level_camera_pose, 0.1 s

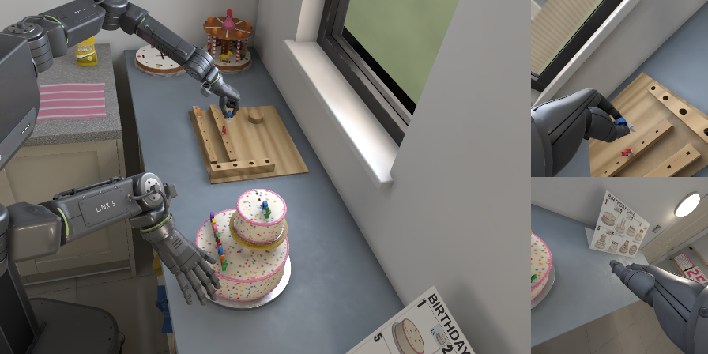R -64 778 553, 0 100 0, 84 0 -54, 26, tips 58 74 72, 27 109 92, 5 116 97, -17 109 93, -38 93 80. L -12 858 1234, 1 100 0, -96 1 -27, 0, tips 13 -33 105, 13 -49 105, 6 -37 56, -8 -35 49, -18 -35 45. Base. Camera 1909, 8 67 74, 99 -12 0
R484695388500600500584500446026t500500500i500500500m500500500r500500500l500500500 L497715558501600500404501473000t500500500i500500500m500500500r500500500l500500500 B500500500

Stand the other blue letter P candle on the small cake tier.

Rm500499501l500499500 L501709542501600500404501474000t500493498i501507498m500500501r500501501l500500501
